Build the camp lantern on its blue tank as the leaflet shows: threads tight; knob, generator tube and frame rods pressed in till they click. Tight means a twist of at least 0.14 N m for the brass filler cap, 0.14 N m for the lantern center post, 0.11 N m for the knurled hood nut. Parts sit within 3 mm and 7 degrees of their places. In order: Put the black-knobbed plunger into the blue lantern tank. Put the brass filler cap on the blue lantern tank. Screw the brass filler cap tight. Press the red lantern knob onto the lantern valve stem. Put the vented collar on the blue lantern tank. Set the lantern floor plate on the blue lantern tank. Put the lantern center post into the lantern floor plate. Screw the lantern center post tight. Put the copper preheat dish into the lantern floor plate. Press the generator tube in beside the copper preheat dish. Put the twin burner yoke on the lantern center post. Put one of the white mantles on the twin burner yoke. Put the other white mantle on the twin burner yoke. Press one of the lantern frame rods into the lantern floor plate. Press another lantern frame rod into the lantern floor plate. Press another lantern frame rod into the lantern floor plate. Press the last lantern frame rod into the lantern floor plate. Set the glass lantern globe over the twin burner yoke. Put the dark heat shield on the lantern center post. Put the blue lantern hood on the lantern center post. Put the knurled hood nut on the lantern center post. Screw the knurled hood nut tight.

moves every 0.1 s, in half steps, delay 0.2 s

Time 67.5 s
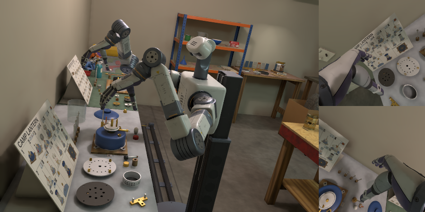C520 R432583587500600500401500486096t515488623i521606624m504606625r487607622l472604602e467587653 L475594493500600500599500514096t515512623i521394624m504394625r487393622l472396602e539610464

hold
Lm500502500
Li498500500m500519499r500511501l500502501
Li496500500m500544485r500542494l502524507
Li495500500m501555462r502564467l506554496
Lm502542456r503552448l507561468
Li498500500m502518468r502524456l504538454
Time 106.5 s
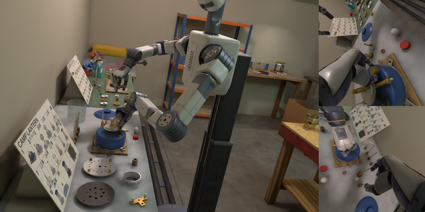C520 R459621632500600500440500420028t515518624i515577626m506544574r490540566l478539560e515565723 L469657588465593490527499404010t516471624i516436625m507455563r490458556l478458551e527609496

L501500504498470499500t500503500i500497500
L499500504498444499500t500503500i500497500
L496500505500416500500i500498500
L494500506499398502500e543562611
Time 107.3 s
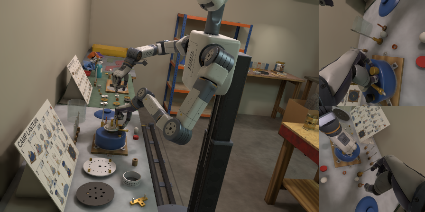C520 R459621632500600500440500420028t515518624i515577626m506544574r490540566l478539560e515565723 L468657589486593467591499459016t515475624i515431625m507456564r490459558l478459552e538625526

L498500499497456501500t500501500m499500505r500500504l500500503
L500500500l500500503
Ll500500502
Lm500500502r500500502
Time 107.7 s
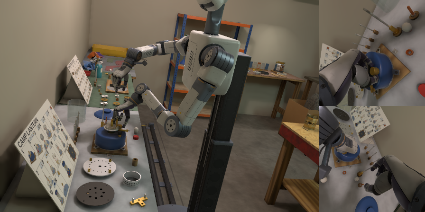C520 R459621632500600500440500420028t515518624i515577626m506544574r490540566l478539560e515565723 L468657589502593464600499503017t515476624i515430625m506457572r490459563l478460557e538626539

Lt500496500i500505500r500501502l501501502
hold
Li500505500m500499500
Lt500497500i500505500
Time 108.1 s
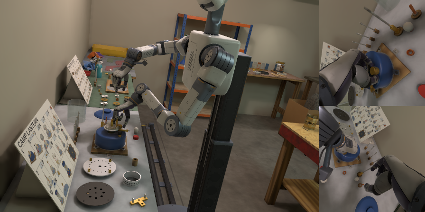C520 R459621632500600500440500420028t515518624i515577626m506544574r490540566l478539560e515565723 L468657589502593463600499503015t515474624i516432626m506457574r490460566l479461559e538626539

Li500504499
Lt500490498i501511497m500500498r500500498l500500498
Lt501483495i502518494m500500497r500500497
Lt502481494i503519493m500500497l501500497
L500500500500504500500t502480494i504520493m500500497r500500497l501499497
L503500499500528500500m500500497r500500497
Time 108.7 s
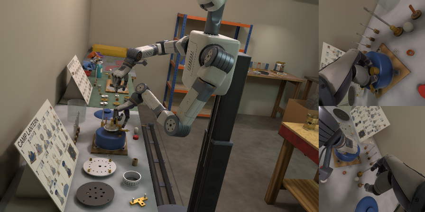C520 R459621632500600500440500420028t515518624i515577626m506544574r490540566l478539560e515565723 L468657589502593463600499503010t515472624i515436625m506456572r490460564l479461558e538626539

L504500499500556500500i503519493m500500497r500500497l500500498e498498430
L504500499502584501500m500500497r500500497l500500498
L507500498501606498500
L508500496501614498500m500500497r500499497l500499498e470454363
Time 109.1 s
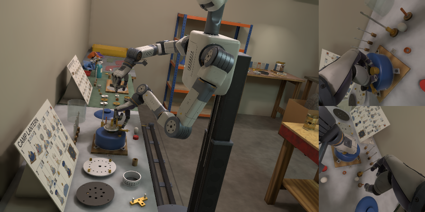C520 R459621632500600500440500420028t515518624i515577626m506544574r490540566l478539560e515565723 L468657589492593464597499476010t515472624i517437625m506456568r490460561l479460555e538626527

L506500496501612498500
L504500493503596499500m500500497l500499498
L504500495503576499500
L501500496503544499500m500499498r499499499l500499499
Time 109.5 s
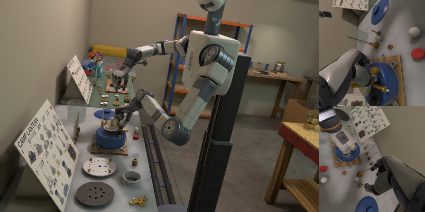C520 R459621632500600500440500420028t515518624i515577626m506544574r490540566l478539560e515565723 L469657589469593479552498414010t516471624i516437625m506456565r490459558l479460553e530615502

hold
hold
Lr500498499
Lt501485496i501515496r500499499
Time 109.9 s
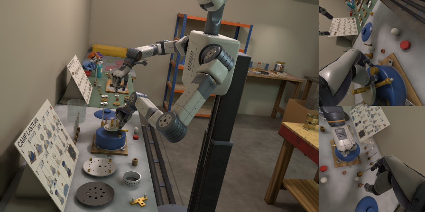C520 R459621632500600500440500420028t515518624i515577626m506544574r490540566l478539560e515565723 L469657589465593489527499404010t516471624i516436625m506455563r490458557l478459551e527610497

L500500500500496500500t500495499i500505499r500500499
L500500500500490500500t500501500i500499500r500501500
L499500502500470500500t500503500i501497500
L499500504500444500500t500504500i501497500
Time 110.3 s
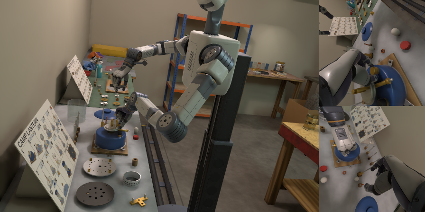C520 R459621632500600500440500420028t515518624i515577626m506544574r490540566l478539560e515565723 L469657589465593488530499405012t516472624i516435626m506455563r490458556l478458551e528610497

L496500507500416500500e542560584
L494500506498398499500i500499500e540560613
L494498506497386501500m500501502r500501502l500501501e533552633
L494498504497388501500i499499500m500501506r500501504l500500503e523536639
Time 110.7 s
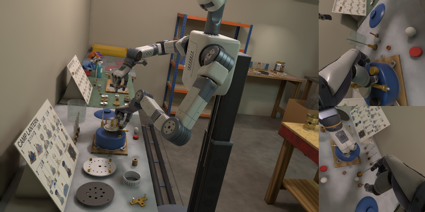C520 R459621632500600500440500420028t515518624i515577626m506544574r490540566l478539560e515565723 L469658589477593473574499433017t516476624i517432626m506455563r490458556l478458551e535621513

L495498503499404502500i499499500m500502507l500501503
L496500501497426501500i499499500m500501507r500501506l501503504
L497500501497458501500i499499500m500500502l501502504
Lm500500502r500500504
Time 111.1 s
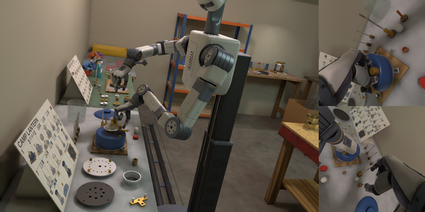C520 R459621632500600500440500420028t515518624i515577626m506544574r490540566l478539560e515565723 L468658589499593464600499495017t516476624i516431626m506457570r490460561l478460555e539626537

Lm500500502r500500502
L498498499500500500500r500500502l500500502
Lm500500502
L500500500t499495500i500506500m500499502
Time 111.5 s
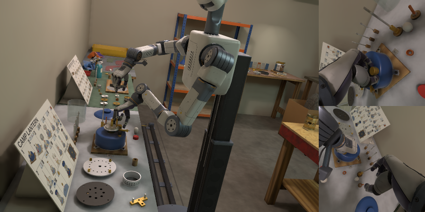C520 R459621632500600500440500420028t515518624i515577626m506544574r490540566l478539560e515565723 L468657589502593464600499502017t516476624i515430626m506457572r490460565l479461558e539626539

hold
Li500507500
Lt500499500i500503500
Lt501492498i501509497m500500499r500500499
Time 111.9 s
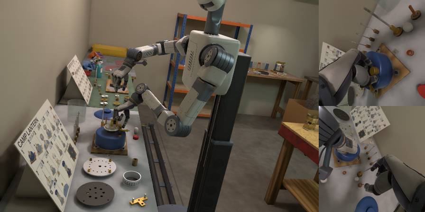C520 R459621632500600500440500420028t515518624i515577626m506544574r490540566l478539560e515565723 L468657589502593464600499502012t515473625i515434626m506457574r490460566l478461559e539626539

Lt502485496i503516495m500500497r500500497l501499498
L500500500500504500500t502480493i504521492
L502500501500526500500i503520493m500500497r500500497l501499497
L504500499500556500500t502480494i503521493m500500497r500500497e496498431
L504500499500586500500i503520493m500500497l500500498
L507500498500606500500m500500497r500500497l500500498
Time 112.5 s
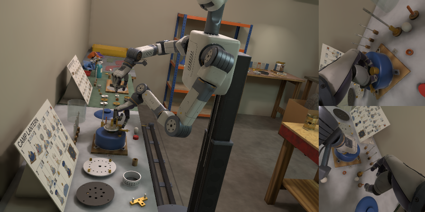C520 R459621632500600500440500420028t515518624i515577626m506544574r490540566l478539560e515565723 L468658589497593464600499490010t515471624i515436625m507456571r490460562l479460557e539626533

L508500496500614500500e472454364
L506500496501612498500m500500497r500499497l500499498
L504500495503596499500
L504500495503576499500m500500497r500499498l500499498
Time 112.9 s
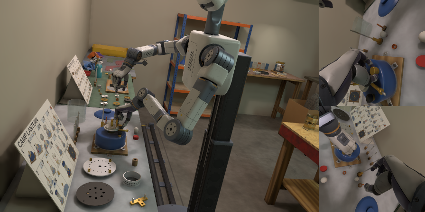C520 R459621632500600500440500420028t515518624i515577626m506544574r490540566l478539560e515565723 L469658589473593474566498425010t516471624i516436626m507456567r490460559l479460554e533618507

L501500496503544499500
L501500498
Lm500499498r500499499l500499499
hold
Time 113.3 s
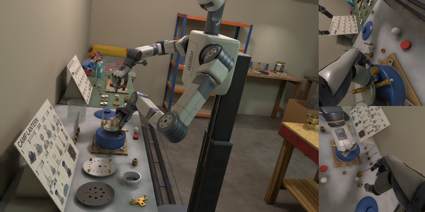C520 R459621632500600500440500420028t515518624i515577626m506544574r490540566l478539560e515565723 L469658589464593489527499404010t516471624i516436626m507456564r490459557l478459552e527610497

Lt500485496i501516495m500499499
L500500500500498500500t500495499i500505499m500500501l500501500
L500500500500490500500t500501500i500499500m500501501r500501501
L499500502500468500500t500503500i501497500l500501501
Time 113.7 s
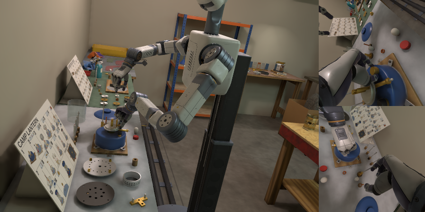C520 R459621632500600500440500420028t515518624i515577626m506544574r490540566l478539560e515565723 L469658589465593489527499404011t516472624i515436626m507455563r490458556l478458551e527610497

L499500504500444500500t501505500i501495500
L496500505500416500500t501504500e542562584
L494500506498396499500t500502500
L492498506498388499500i499499500m500501505r500500503l501500502
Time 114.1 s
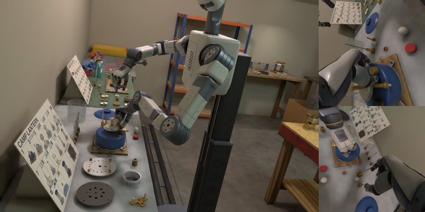C520 R459621632500600500440500420028t515518624i515577626m506544574r490540566l478539560e515565723 L469658589472593478561499420018t516476624i516431626m507456564r490459557l478459552e534618507

L492498506497390501500m500500506r500500504l500500503
L495498503497404501500m500500506l500500503e509516617
L497498501497424501500m500500506r499499504l500500503e489500583
L498498499497456501500m500500502
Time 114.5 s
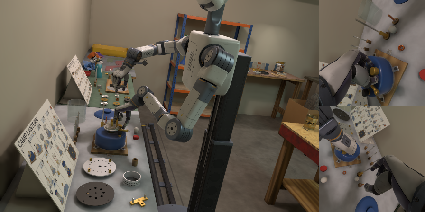C520 R459621632500600500440500420028t515518624i515577626m506544574r490540566l478539560e515565723 L468658589496593465599498483018t516477624i515430626m507457569r490459561l478459555e539626533

Lt499500500m500500502r500500503
Lm499500502r500500502l500500501
hold
Lt500495500i500507500r500501502l501502503
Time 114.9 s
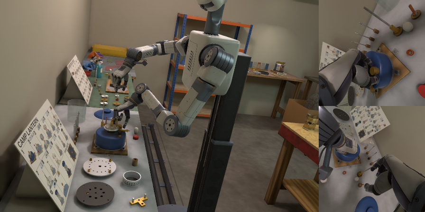C520 R459621632500600500440500420028t515518624i515577626m506544574r490540566l478539560e515565723 L468657589502593463600499503018t515477624i515430626m507457573r490459564l478459557e537626538

hold
Lt500495500i500507499
Lt500495500i500503499
Lt500495499i500508498r500500499l500500499
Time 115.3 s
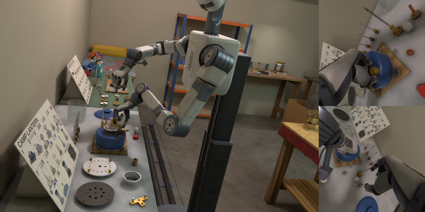C520 R459621632500600500440500420028t515518624i515577626m506544574r490540566l478539560e515565723 L468657589502593463600499502012t515473625i515435626m506457574r490460566l479461560e537626538

Lt501488497i502515496m500500498r500500497l500500498
Lt501481494i503522493m501500497l501500497
Lt502481493i504523492r500500497
L500500500500504500500t502480493m500500497r500500497l501499497
L502500501500526500500m500500497r500500497
L504500501500554500500m500500497r500500497l500500498e498496432
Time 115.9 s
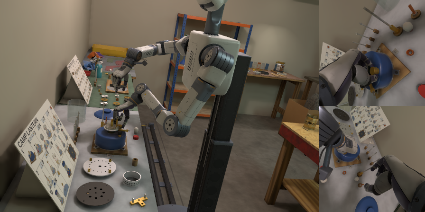C520 R459621632500600500440500420028t515518624i515577626m506544574r490540566l478539560e515565723 L468658589502593463600499502010t515472624i515436626m507457571r490460563l479461557e537626538

L506500500502584501500m500500497r500500497l500500498
L507500498502606501500
L508500496501616498500t501480494m500500497r500499497l500499498e472454362
L508500496501612498500
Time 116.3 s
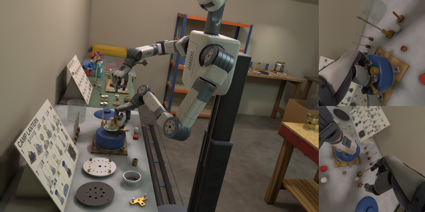C520 R459621632500600500440500420028t515518624i515577626m506544574r490540566l478539560e515565723 L468658589485593466591499458010t516472624i516437626m507457567r490460560l479461554e536623519

L506500496501598498500
L504500495503574499500m500499498r500499499l500499499
L501500496503542499500
hold
